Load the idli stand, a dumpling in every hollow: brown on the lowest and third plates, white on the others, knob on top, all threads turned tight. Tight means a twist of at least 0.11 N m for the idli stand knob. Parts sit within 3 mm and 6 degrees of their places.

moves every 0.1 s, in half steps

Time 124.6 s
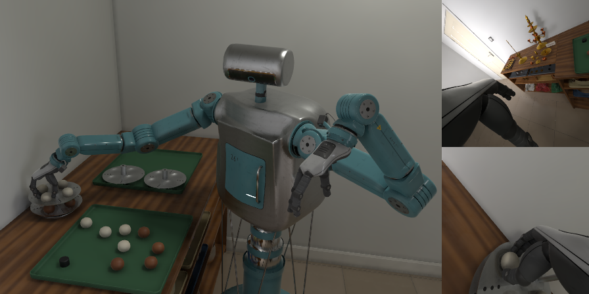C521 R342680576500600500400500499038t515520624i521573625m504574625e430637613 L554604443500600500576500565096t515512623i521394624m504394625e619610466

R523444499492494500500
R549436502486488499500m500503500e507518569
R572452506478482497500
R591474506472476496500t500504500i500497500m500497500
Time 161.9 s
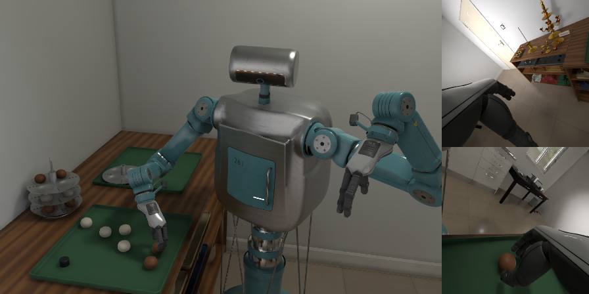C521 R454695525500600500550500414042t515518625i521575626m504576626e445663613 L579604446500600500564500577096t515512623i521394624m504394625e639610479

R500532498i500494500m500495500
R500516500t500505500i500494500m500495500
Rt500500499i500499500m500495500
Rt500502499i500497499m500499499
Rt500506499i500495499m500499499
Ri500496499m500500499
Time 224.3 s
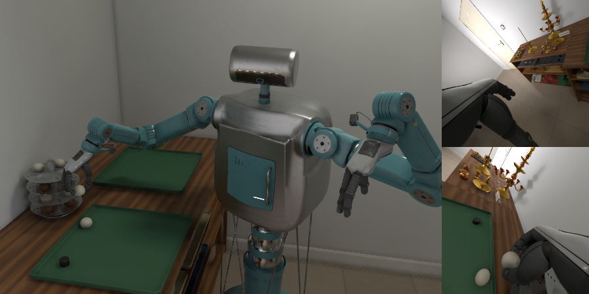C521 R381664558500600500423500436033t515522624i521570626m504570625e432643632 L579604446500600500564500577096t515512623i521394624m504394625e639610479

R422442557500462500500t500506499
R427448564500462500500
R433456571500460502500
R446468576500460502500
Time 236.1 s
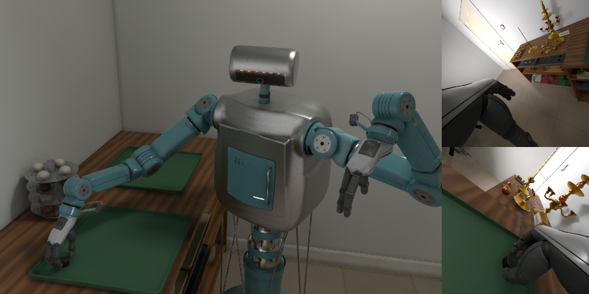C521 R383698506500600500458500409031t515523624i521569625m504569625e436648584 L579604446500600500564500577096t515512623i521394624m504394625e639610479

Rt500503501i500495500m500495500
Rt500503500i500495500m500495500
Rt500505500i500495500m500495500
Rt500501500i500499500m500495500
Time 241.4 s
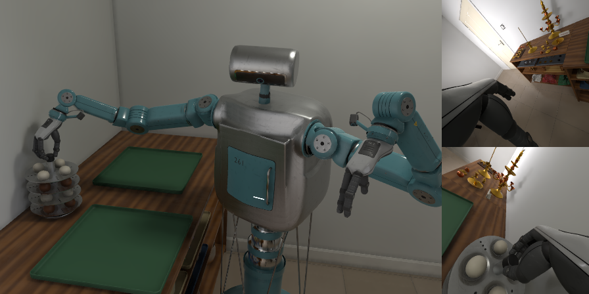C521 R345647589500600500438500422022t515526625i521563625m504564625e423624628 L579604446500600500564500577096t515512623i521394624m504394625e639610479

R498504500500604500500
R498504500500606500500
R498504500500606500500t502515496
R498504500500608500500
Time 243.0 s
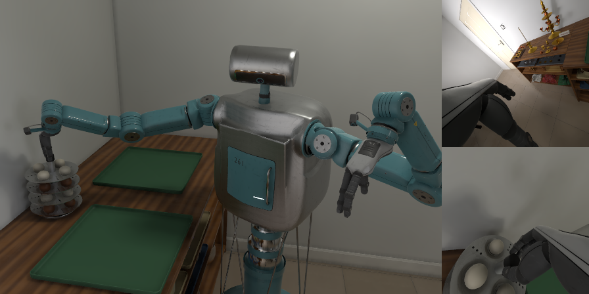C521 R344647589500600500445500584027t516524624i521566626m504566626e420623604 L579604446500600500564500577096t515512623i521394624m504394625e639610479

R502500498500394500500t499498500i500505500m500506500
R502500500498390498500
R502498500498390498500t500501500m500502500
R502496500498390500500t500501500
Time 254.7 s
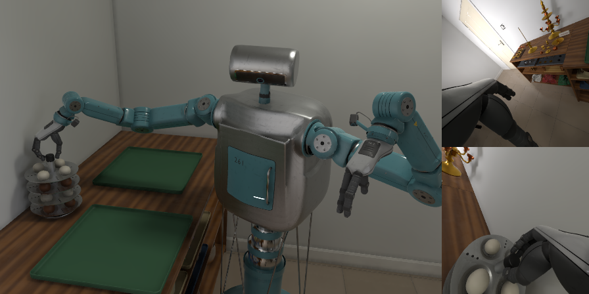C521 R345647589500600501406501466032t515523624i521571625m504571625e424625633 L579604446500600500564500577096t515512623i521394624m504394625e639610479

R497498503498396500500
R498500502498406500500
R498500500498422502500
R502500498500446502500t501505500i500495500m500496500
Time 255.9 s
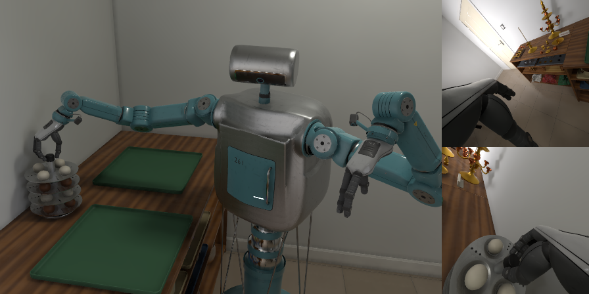C521 R345647589501600501414501449027t515523624i521566626m504564626e424624634 L579604446500600500564500577096t515512623i521394624m504394625e639610479

R498500500500610500500t501514497i500489497m501496498
R498500502500612502500m500495498
R498500502500612502500i499490497
R500500502500610500500
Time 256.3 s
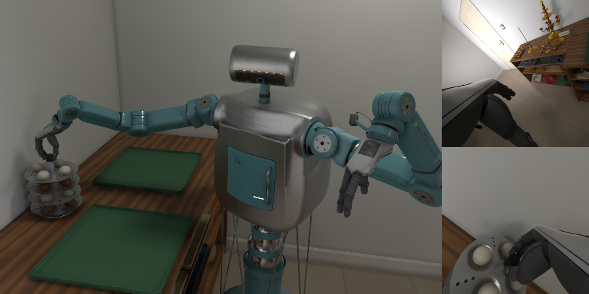C521 R344648589500600499406500534023t515526624i522563625m504564625e422626622 L579604446500600500564500577096t515512623i521394624m504394625e639610479

R500500500500610498500
R500500500502604498500
R500500498502586498500
R502498498502562498500t501508498i500494498m500497499
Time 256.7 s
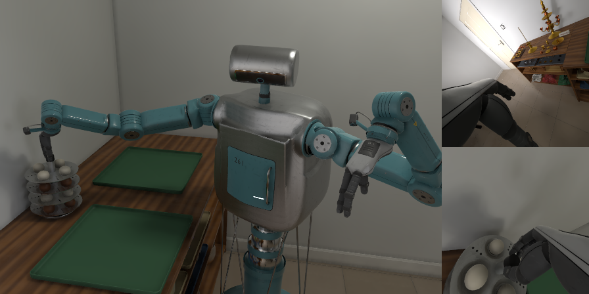C521 R344648589500600499452501588022t514526624i521563625m504564625e419618600 L579604446500600500564500577096t515512623i521394624m504394625e639610479

R504498499502532500500t501502500i500499500m500499500
R503500497502502500500t500499500i500501500m500501500
R500500498500470498500t500498500i500501500m500501500
R500500498500442498500t500497500i500501500m500502500
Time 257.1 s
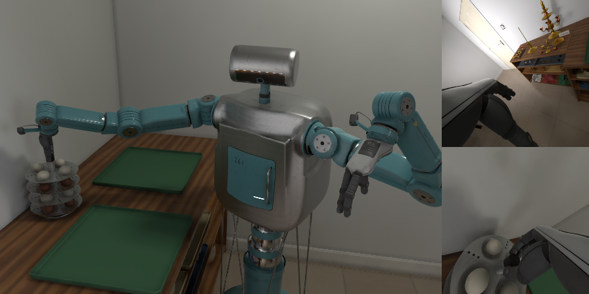C521 R344647589500600500460500592025t515525624i521565626m504566626e420616597 L579604446500600500564500577096t515512623i521394624m504394625e639610479

R502500498500416500500t500497500i500502500m500502500e504560605
R502500498500400500500m500503500
R502498498500392500500t500499500m500502499
R502496500498390500500i500503500m500503500
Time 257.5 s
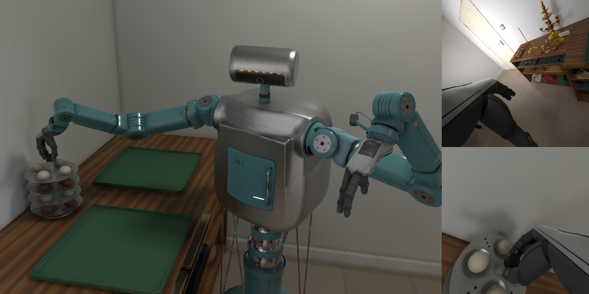C521 R344648589500600501410500543031t514522624i521567626m504569625e421626619 L579604446500600500564500577096t515512623i521394624m504394625e639610479

R502496500498390500500i500503500m500502500
R500498500498390500500
R500498500498390500500t501500500
R500498502498392500500
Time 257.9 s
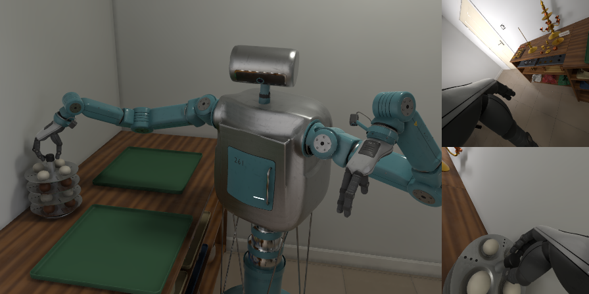C521 R345648589501600501406501466033t515522624i522570626m504571625e424625633 L579604446500600500564500577096t515512623i521394624m504394625e639610479

R500498502498394500500i500501500
R498498502498400500500
R498500500498414502500
R500500498498432502500t500502500i500496500m500497500
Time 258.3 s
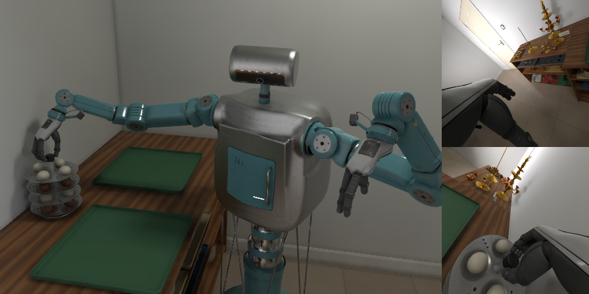C521 R345647589500600500450500413033t515522624i522571626m504571625e421619625 L579604446500600500564500577096t515512623i521394624m504394625e639610479

R502500498500460500500t500504500i500494500m500495500
R502500500502490500500i500494500m500495500
R499500504502524500500t500499500i500494500m500495500
R498500502502550500500i500494500m500495500
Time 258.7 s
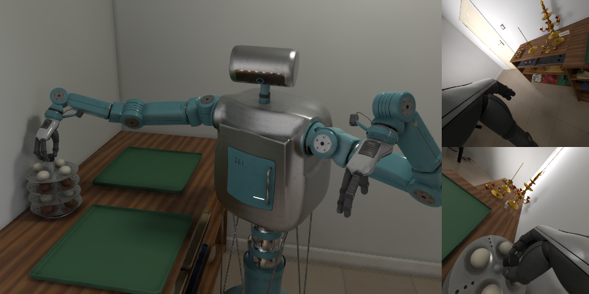C521 R345647589500600500460500408026t515524624i522565626m504566625e420616622 L579604446500600500564500577096t515512623i521394624m504394625e639610479

R498500502500574500500i499499500m500495500
R500500500500594500500t500501500i499497499m500499499
R500502500500604500500t500506499i499494498m500498499
R500502500500608500500t501511498i499491497m501497498
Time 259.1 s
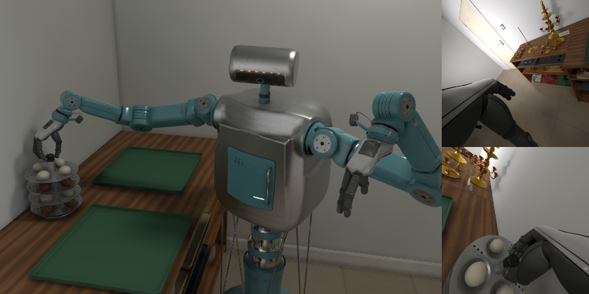C521 R345647589501600500420501441026t515523624i521564626m504564626e424623634 L579604446500600500564500577096t515512623i521394624m504394625e639610479

R498500502500610500500t501513497i499489497m501495498
R498500502500612500500
R498500502500612502500m500494498
R500500502502612500500
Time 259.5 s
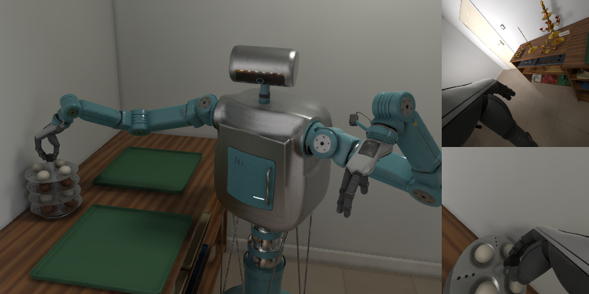C521 R344648589501600499401501515022t515526624i521563626m504564625e422626625 L579604446500600500564500577096t515512623i521394624m504394625e639610479

R500500502502612500500
R500500500502610500500m500495498
R502500500502594500500
R502500498502576498500t501510498i500492497
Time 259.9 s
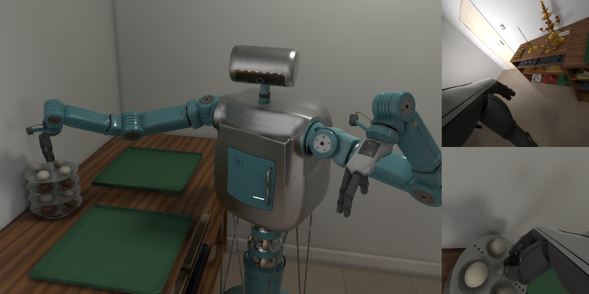C521 R344648589500600499446501584022t515526624i521562626m504564625e419620603 L579604446500600500564500577096t515512623i521394624m504394625e639610479

R502500498502548498500t500504499i500496499m500498499
R504498499502520500500t500499500i500501500m501500500
R502500498m500501500
Rt500498500i499501500m500501500
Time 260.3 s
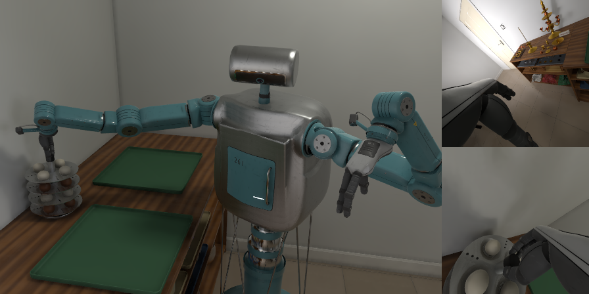C521 R344648589500600500465500594025t515525624i521564626m504566626e420613594 L579604446500600500564500577096t515512623i521394624m504394625e639610479

Rt500497500i499501500m500502500
Rt500496500i500503500m500503500
Rt500498500i500503499m500503499
Rt500501500
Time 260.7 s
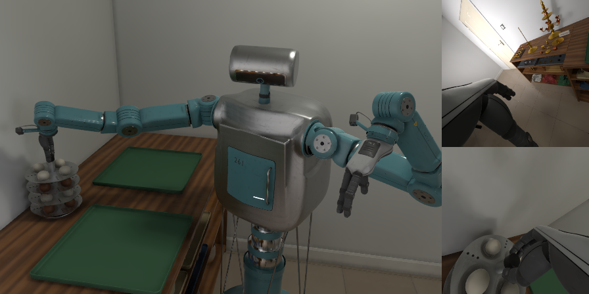C521 R344648589500600500464500593030t515522624i521567626m504568626e420613594 L579604446500600500564500577096t515512623i521394624m504394625e639610479

R500500500500494500500m500501500
R500500500500470500500
R500500500500442500500i500503500m500502500e499556582
R502500502500416500500t500499500
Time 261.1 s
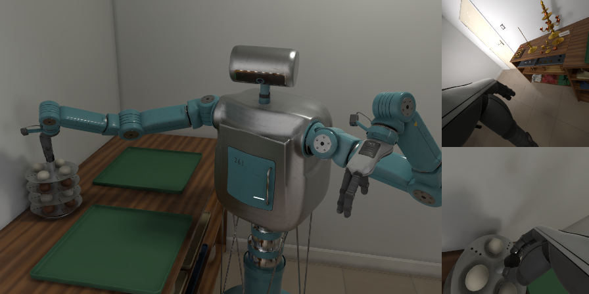C521 R344648589500600500446500584031t515523624i521569625m504570625e419620602 L579604446500600500564500577096t515512623i521394624m504394625e639610479

R502500500498400500500
R502498500498392500500
R502498500500390500500
R500498500500390500500
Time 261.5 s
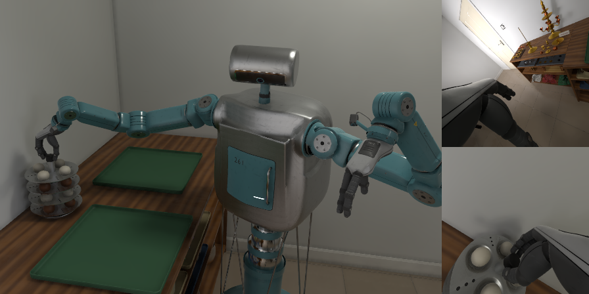C521 R345648589500600501403500525034t515523624i521571625m504571625e422626625 L579604446500600500564500577096t515512623i521394624m504394625e639610479

R500498500498390500500
R500498500496390499500
R500498502498392500500
R498498502498394500500
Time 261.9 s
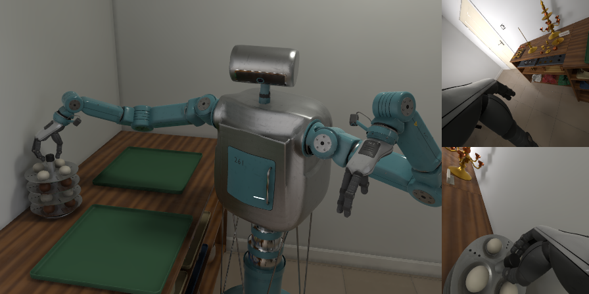C521 R345648589501600501410501457034t515523624i521571625m504571625e424623634 L579604446500600500564500577096t515512623i521394624m504394625e639610479

R498500502498400500500
R500502500498414502500
R500500500500432502500t500502500i500498500m501498500
R502498500502460502500t500504500i500496500m501496500
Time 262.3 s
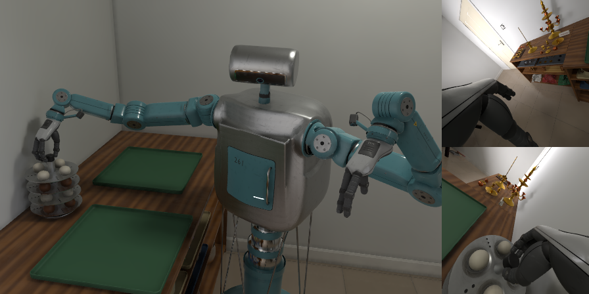C521 R345648589500600499460499408033t515523624i521571625m504571625e419615622 L579604446500600500564500577096t515512623i521394624m504394625e639610479

R502498500502490500500i500496500m500496500
R500502502502524500500t500499500i500496500m500496500
R498502502500550500500i500496500m500496500
R500500500500574500500i500496500m500496500
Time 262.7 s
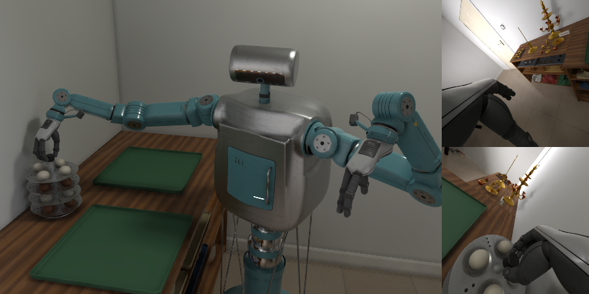C521 R345648589500600500455500411028t515524624i521567625m504567625e421619626 L579604446500600500564500577096t515512623i521394624m504394625e639610479

R500498498500592500500i500501500m500496500
R498500498500604500500i500499500m500501500
R498500500498608500500t501505499i500496499m500499499
R498500500498610500500t501510498i500492498m500497498
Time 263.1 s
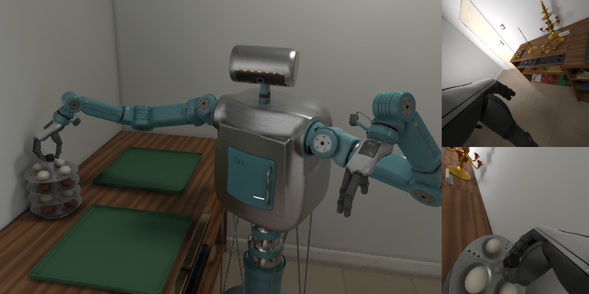C521 R345648589500600501406501466027t515523624i521565625m504566625e424623634 L579604446500600500564500577096t515512623i521394624m504394625e639610479

R498500500498610500500t501513498i499491498m500495499
R498500500500610500500
R498500500500610500500m500495499
R500500500500610500500t501510498i500492498
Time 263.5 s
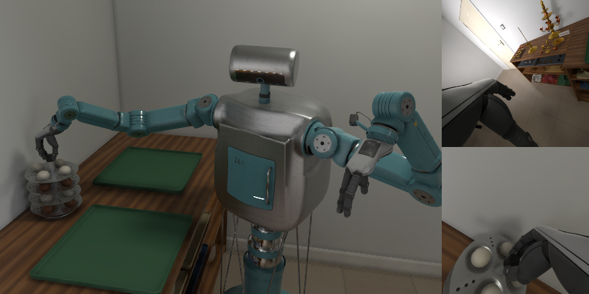C521 R344648589500600499410501543022t515526624i521563625m504565625e421625620 L579604446500600500564500577096t515512623i521394624m504394625e639610479

R500500500500610500500
R500500500502596498500
R500500498502576498500t501510498i499494498
R502500498500546500500t501504499i500497499m500498499
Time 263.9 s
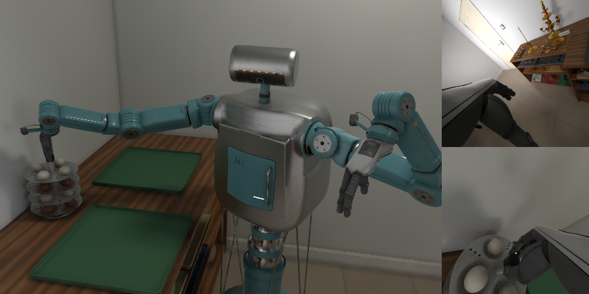C521 R344648589500600500452500588022t515526624i522563625m504565625e419616597 L579604446500600500564500577096t515512623i521394624m504394625e639610479

R503500497500518500500t501500500i500501500m500501500
R500500498500484498500t500498500
R501500496500456498500t500498500i500501500m500501500
R502502498500428500500t500497500i500501500m500502500e499562598
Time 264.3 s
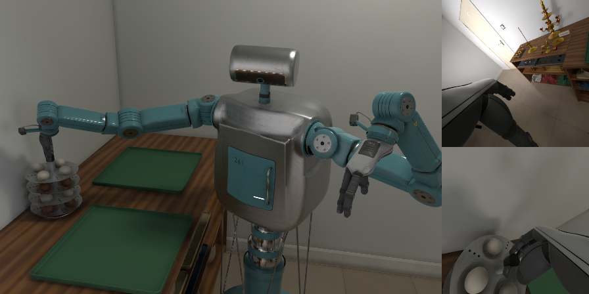C521 R344648589500600500457500590025t515525624i522565626m504567626e419618599 L579604446500600500564500577096t515512623i521394624m504394625e639610479

R502502498498406500500t500497500i500503500m500503500
R502500498498392500500t500499500
R502496500498390500500
R502498500500390500500i500503499m500502499
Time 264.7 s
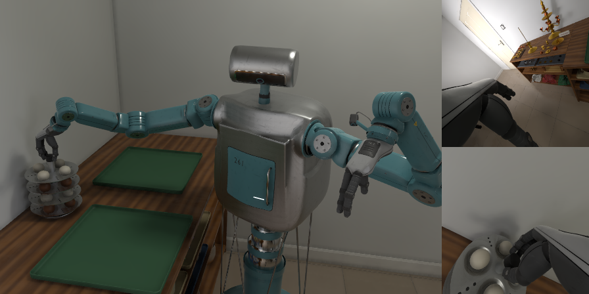C521 R345648589500600500406500534031t515523624i522568626m504570626e422626623 L579604446500600500564500577096t515512623i521394624m504394625e639610479

R500498500498390500500i500503500
R500498500498390500500
R500496500498392500500t500499500
R500498502496392499500
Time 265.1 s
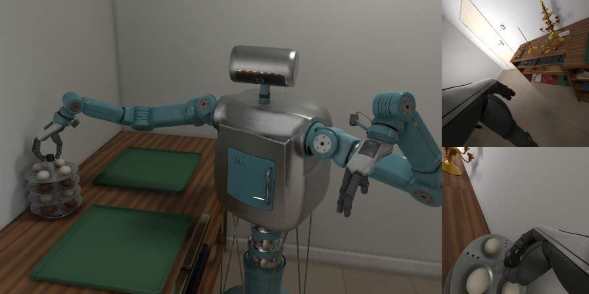C521 R345648589501600501410501457033t515523624i522571626m504571625e424623634 L579604446500600500564500577096t515512623i521394624m504394625e639610479

R497498503496396499500i499500500
R498500502498406502500
R498500498500422502500
R502500498500446502500t500504501i500494500m501496501
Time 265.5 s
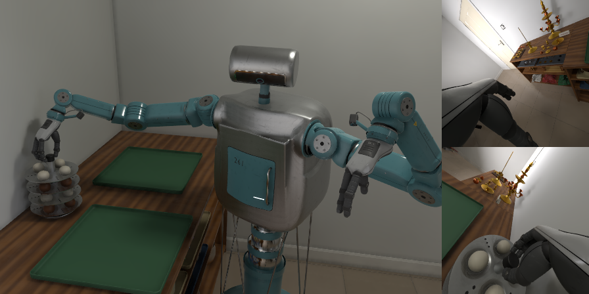C521 R345648589501600499450500413034t515523624i521571626m504571625e420617623 L579604446500600500564500577096t515512623i521394624m504394625e639610479

hold
R500500502502508500500i500494499m500496500
R498500502502536500500t500499500i500493500m500494500
R498502502502562500500m500494500
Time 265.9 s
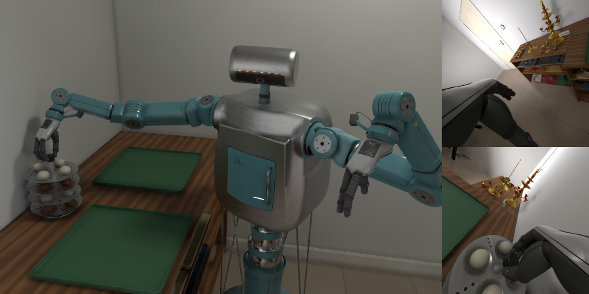C521 R345647589500600500460500409026t515525625i521566625m504567625e420617624 L579604446500600500564500577096t515512623i521394624m504394625e639610479

R500502500500584500500i500501500m500495500
R500502500500600500500t500504499i500497499m500499499
R500502500500606500500t501510498i500494498m500498498
R498502500500610500500t501514497i499490497m500496498
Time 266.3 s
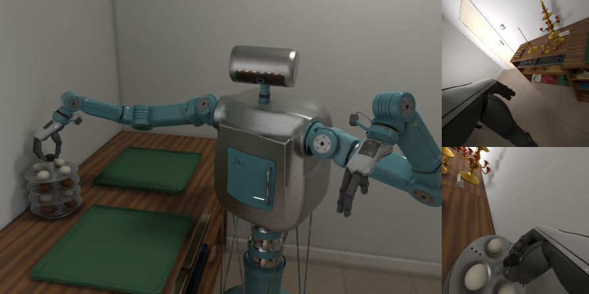C521 R345648589500600500410500457024t515525624i521564626m504565626e424623635 L579604446500600500564500577096t515512623i521394624m504394625e639610479

R498500502500610500500t502514497i499489497m500494498
R498500502500610500500
R498500502500612500500
R500500502500612500500t501513497
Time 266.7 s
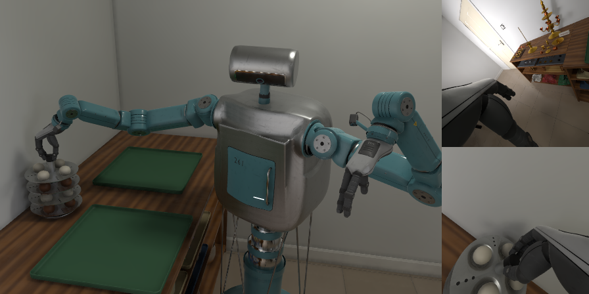C521 R344648589500600499406501534022t515526624i521563626m504564625e422625623 L579604446500600500564500577096t515512623i521394624m504394625e639610479

R500500500502610500500
R500500500502604498500
R500500498502586498500
R502500498502562500500t501509498i500494498m500497499
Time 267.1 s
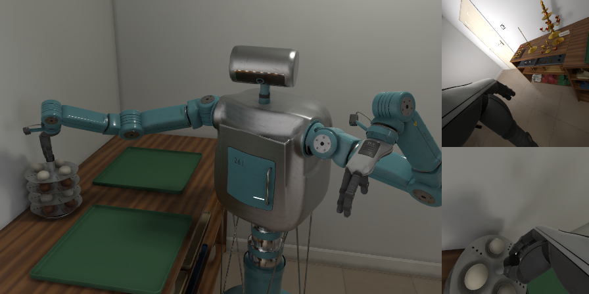C521 R344648589500600499452501588022t514526624i521563626m504564625e419618600 L579604446500600500564500577096t515512623i521394624m504394625e639610479

R502500498502532500500t501502500i500499500m500499500
Rt501499500i500501500m500501500
Rt500498500i500501500m500501500
Rt500498500i500502500m500502500
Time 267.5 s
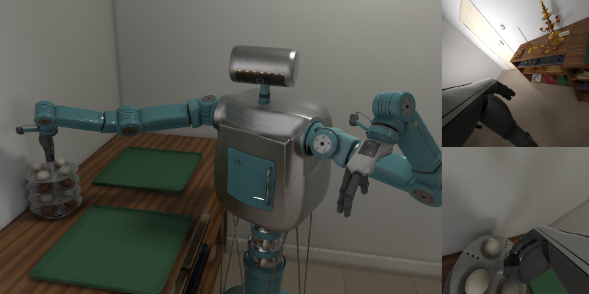C521 R344648589500600499464500593025t514525624i522565626m503566626e420613595 L579604446500600500564500577096t515512623i521394624m504394625e639610479

Rt500497500i500502500m500502500
Rt501496500i499507499m500505499
Rt501498500i499507499m501505499
Ri500505500m501503500
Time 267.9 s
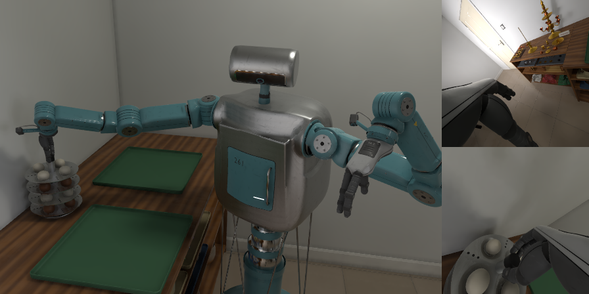C521 R344648589500600500464500593032t515522624i521569625m503570625e420613594 L579604446500600500564500577096t515512623i521394624m504394625e639610479

R500500500500496500500t500501500i500501500
R500500500500474500500i500499500
R500500500500446500500m500499500e497552577
R502500502500418500500i500499500
